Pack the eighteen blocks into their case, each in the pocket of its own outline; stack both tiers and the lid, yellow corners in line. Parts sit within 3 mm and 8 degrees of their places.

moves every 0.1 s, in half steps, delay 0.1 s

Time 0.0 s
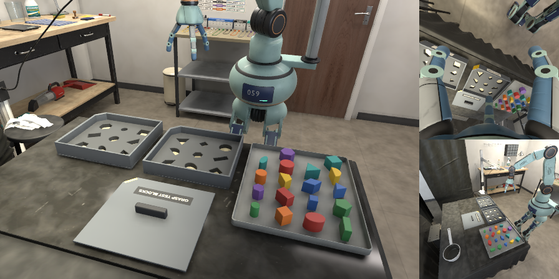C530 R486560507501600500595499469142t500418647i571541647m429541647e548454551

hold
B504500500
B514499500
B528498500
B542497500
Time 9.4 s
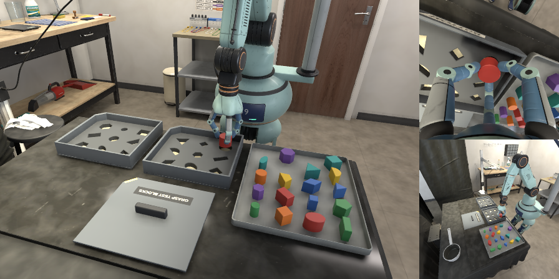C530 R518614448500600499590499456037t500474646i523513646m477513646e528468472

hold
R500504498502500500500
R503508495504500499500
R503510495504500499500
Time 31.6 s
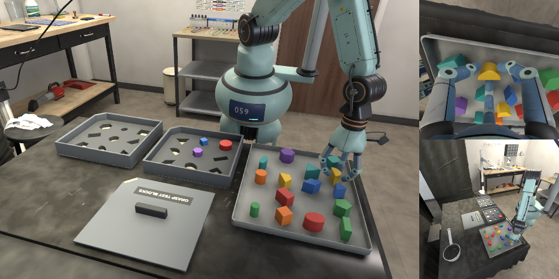C530 R597621410500600500440500420034t500475646i522512646m479512646e572487454

hold
Rt500504500i495497500m505497500
Ri492495500m508495500
Rt500504500i496498500m504498500
Rt500504500i496498500m504498500
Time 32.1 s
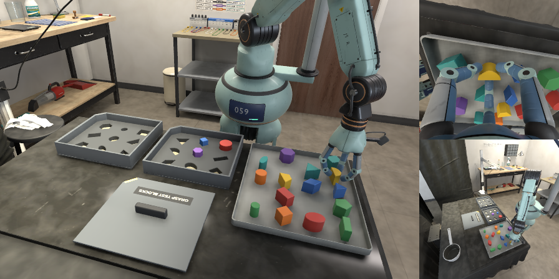C530 R597621410500600500440500420025t500479646i517510647m483509647e572487454

Rt500501500i498500499m502500499
Rt500503498i493496497m507496497
Rt500507496i489494494m511494494
Rt500509496i486492493m514492493
R500498500i487494494
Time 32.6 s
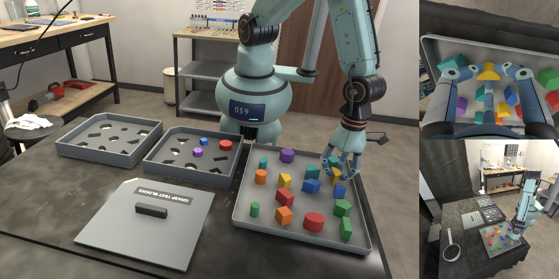C530 R597621410500600500440500420022t500480646i516509646m484509646e572487454

R498486501
R493472504500498500500
R473452508500496500500
R449436514500492500500
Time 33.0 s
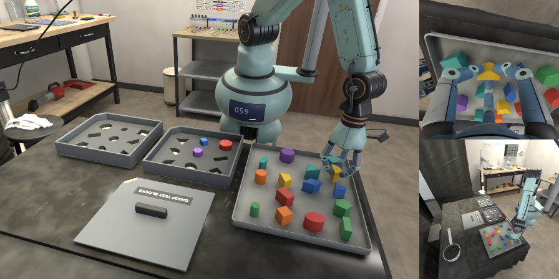C530 R595617411500600500441500419021t500481646i516508646m484508646e569482457

R423440519500488500500
R405458523500486500500
R398478526502486500500
R396492527501486502500
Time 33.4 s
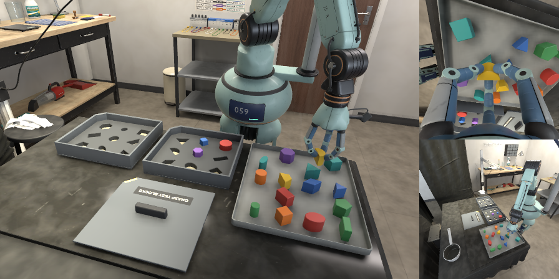C530 R580606414501600499448499415021t500481646i516508646m484508646e561473463

R394500527500484502500
R392502528500484502500
R394500528501484502500
R394500528501484502500
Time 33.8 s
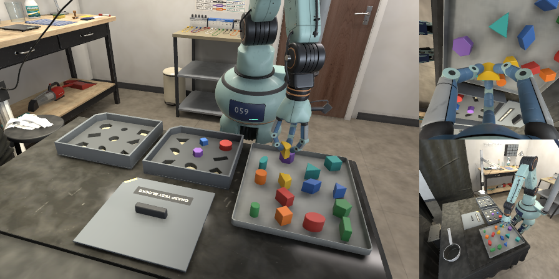C530 R557605421501600499458499409021t500481646i516508646m484508646e549469467

R396500527500484500500
R394500527500484500500
R392500526500484502500
R392500528501484502500
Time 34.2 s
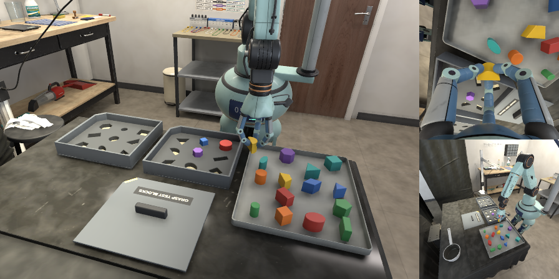C530 R534605427502600499469500405021t500481646i516508646m484508646e538467471

R392500528501484502500
R394500528500484502500
R394500527500484502500i488496495
R392502528501484502500
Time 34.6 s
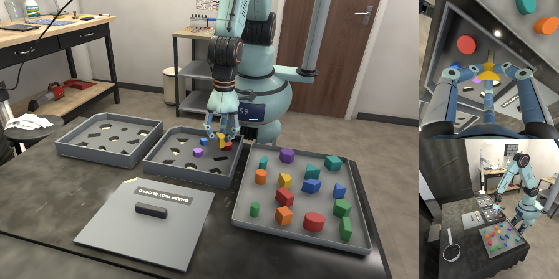C530 R508605434502600499483499401021t500481646i516508646m484508646e525467475

R394506527501484502500
R398512526501484502500
R414528521500486502500
R434544516500490502500
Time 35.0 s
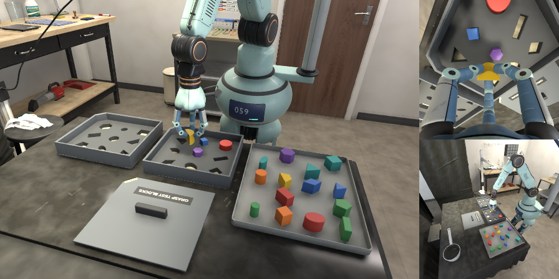C530 R487606439502600499493499400021t500481646i515509646m484509646e516470475

R463542509
R484530504
R498514501
Rm514494493
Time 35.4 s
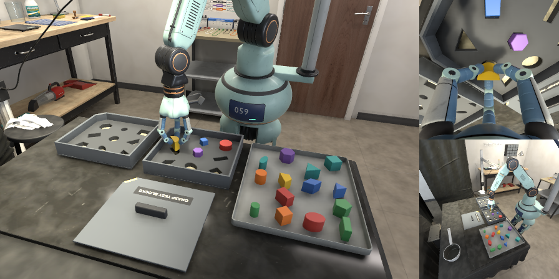C530 R478615442501600499498499400021t500481646i515509646m484509646e508477472

hold
hold
R500502498500498500500
R499506496502494500500
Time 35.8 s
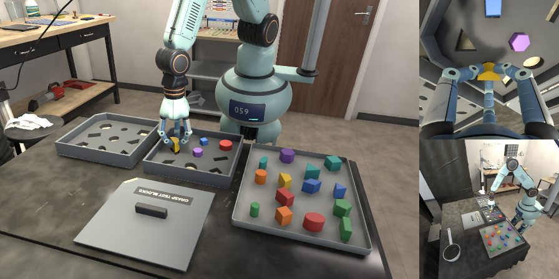C530 R478615442501600499498499400021t500481646i516509646m484509646e508477472

R499510496502494500500
R500510498
R500510500
R500510500
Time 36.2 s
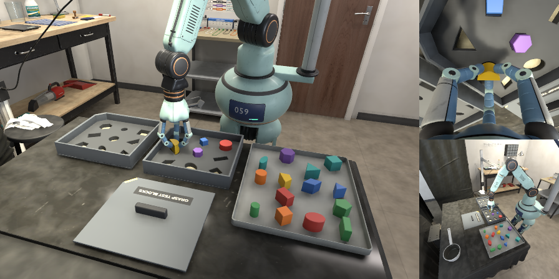C530 R478617441501600500501500400021t500481646i516509646m484509646e507478471

R500510500
R502510500
R500510500
R500510500
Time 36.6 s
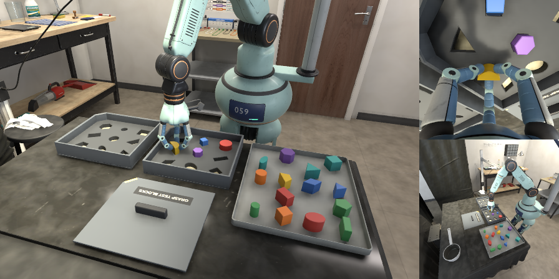C530 R478619441501600500501500400021t500481646i516509646m484509646e507479470

hold
R500502500
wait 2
R500502500t500504499i493498498m507497497
Rt500501500i499500500m501500500
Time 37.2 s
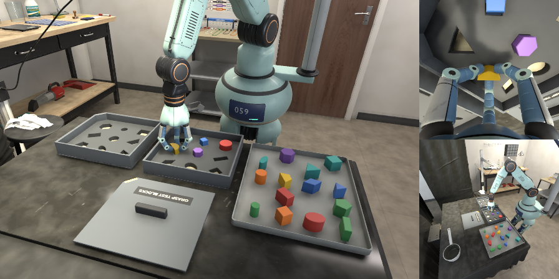C530 R478620441501600500501500400021t500481646i516509646m484509646e506480469

R502498500t500498500i502501500m498501500
R500496500t500496500i504502500m497502500
R500486500t500494500i506504500m495503500
R500474500t500494500m495503500
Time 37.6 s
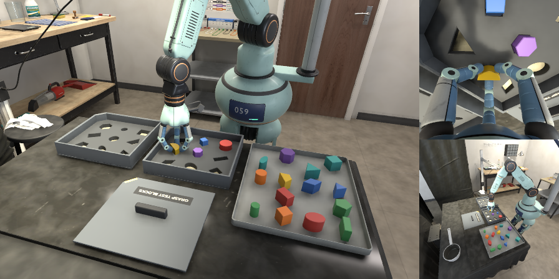C530 R478620441501600500501500400026t500479646i518510647m481510647e506480470

R502462499t500497500m497502500
R509456496500502500500
R528470487500508500500
R551488478500516500500
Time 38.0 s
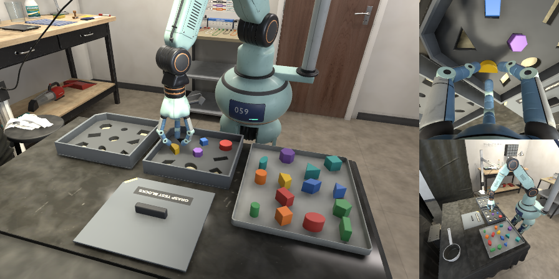C530 R479612440501600499499499400036t500474646i523513647m477513647e511474473

R574498467500522500500
R591500459500528498500
R596500456500530498500
R600500457500530500500
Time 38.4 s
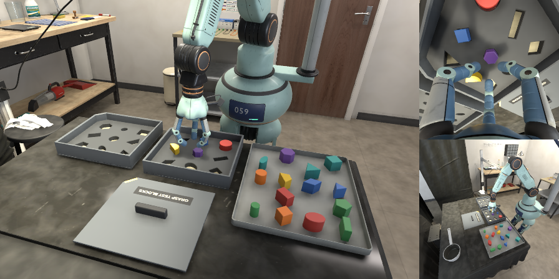C530 R494611434500600500484500401037t500474646i523513647m477513647e518473470

R602500456498530500500
R598500457499530498500
R600500455499532498500
R600500457500532498500
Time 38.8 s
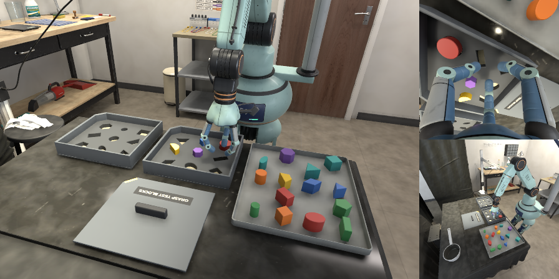C530 R516611424500600500462500407037t500474646i523513647m477513647e529473466

R600500457500530498500
R600500455499530498500
R600500457499532498500
R600500457500532498500
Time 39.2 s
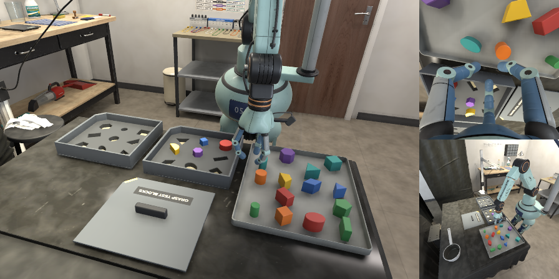C530 R537611415500600500442500419037t500474646i523513647m477513647e540475461

R598500457500530500500
R598502457498530500500
R593506458499528498500
R586514464500526498500
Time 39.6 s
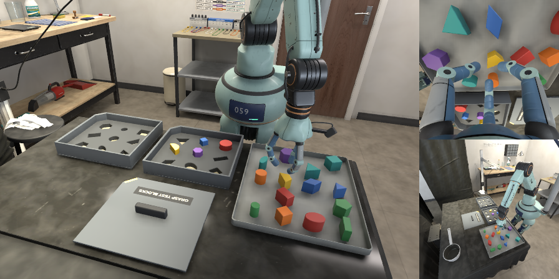C530 R562611404499600500423499437037t500474646i523513647m477513647e554480456

R563518473500520498500
R540518481498512500500
R517510492
hold
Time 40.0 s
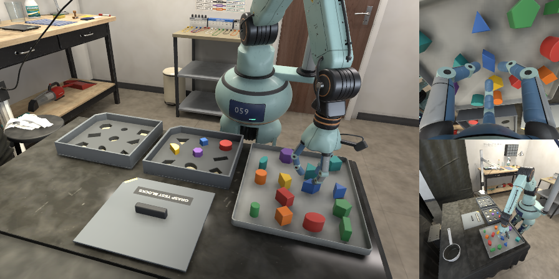C530 R573615399499600500415500447037t500474646i523513647m477513647e559485452

hold
hold
R502516500
R502528500
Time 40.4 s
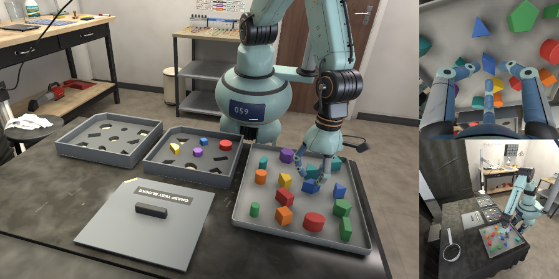C530 R574615399499600500415500447037t500474646i523513647m477513647e559485452

R502528500
R500520502
R500510500
hold
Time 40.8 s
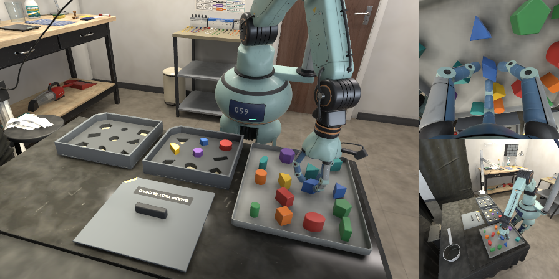C530 R574621399499600500415500447037t500474646i523513647m477513647e560489450

hold
Rt500504501i495497500m505498500
hold
Rt500505500i495497500m505497500
Rt500506500i496497500m504497500
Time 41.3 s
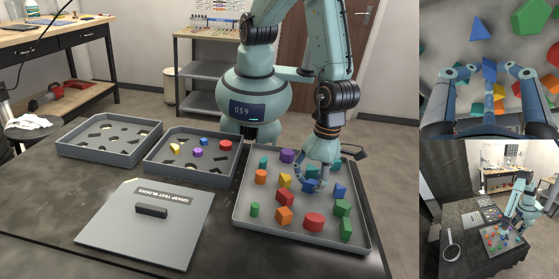C530 R574621399500600500415500447030t500477647i520511647m481511647e560489450

Rt500504498i495497497m505497497
Rt500507497i490494495m509495495
R500498500t500510495i486492492m513493493
R498488501
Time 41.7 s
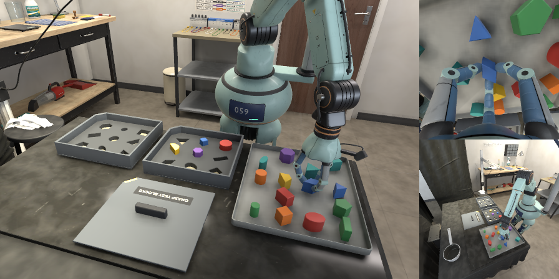C530 R574621399500600500415500447026t500479647i519511647m482510646e560489450

R493474502t500509496
R476452506500496500500m512495495
R454438511500494500500i488492494
R430442517500492500500
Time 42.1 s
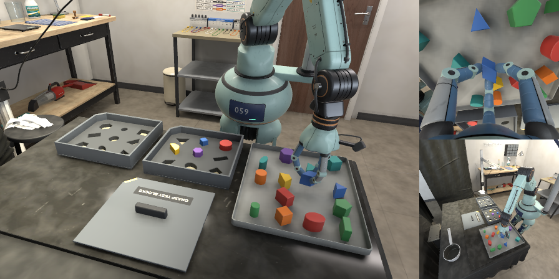C530 R571613400500600500416499445025t500479646i518511646m482510646e558484453

R412456521500488500500
R403476525502486500500
R398492526502486500500
R397498525500488502500
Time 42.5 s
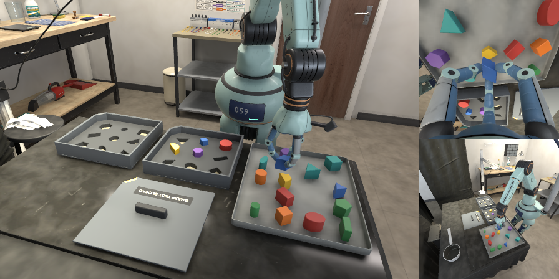C530 R552605405500600500422500438025t500479646i518511646m482510646e548476460

R397500525500488502500
R397500525501486502500
R397500525501486502500
R398500526500486500500
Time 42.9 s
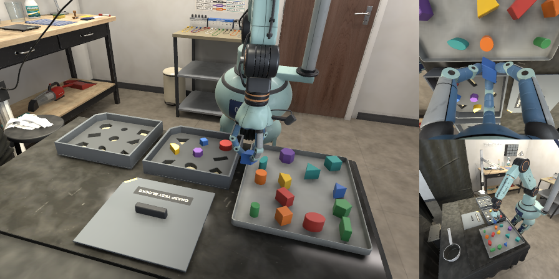C530 R526605411500600499429500429025t500479646i518511646m482510646e535473464

R398500526500486500500
R398500526500488502500
R398500526500488502500
R398500526500486502500
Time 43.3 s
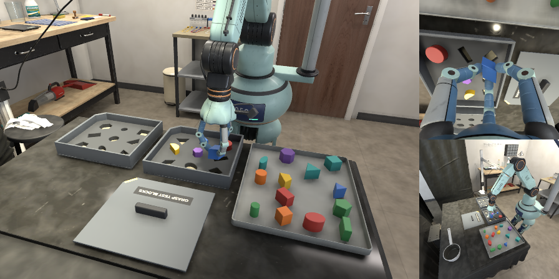C530 R506605416501600499436500423025t500479646i518510646m482510646e527473466

R399500524501486502500
R398506526501486502500i487493494m512496495
R403514525500488502500
R421530519500490502500
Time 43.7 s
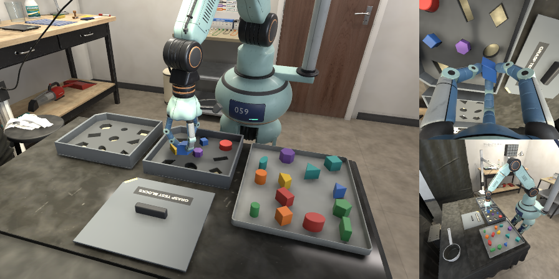C530 R481606422501600499445499416025t500479646i518511647m483510646e514477468

R440544516501492502500
R467540508
R487526503500498500500
R498512501
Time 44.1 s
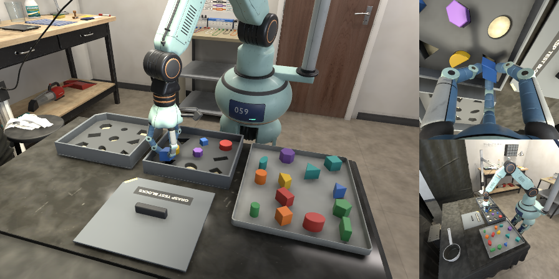C530 R472614424501600499449500414025t500479646i518511647m483510646e507483466

R500504500500500502500
hold
R500500500
hold
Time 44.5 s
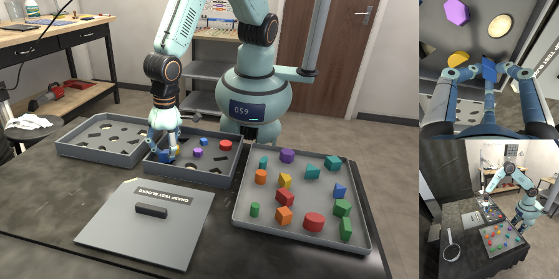C530 R472615424500600499449499414025t500479646i518511647m483510646e507483466

R500506500500502498500
R500510500500504498500
R498510500500504498500
R500510500
